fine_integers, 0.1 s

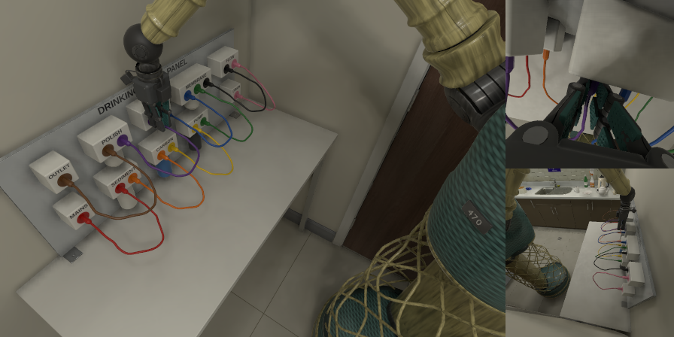R 781 -513 309, 1 -4 -100, -70 -71 2, 13. Base. Camera 683 231 867, -17 -67 -72, -98 20 4
78055,-51251,30926,28825,-11767,427,1274,0,0,0

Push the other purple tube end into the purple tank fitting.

78860,-52105,30982,28817,-11755,772,0,14,0,0
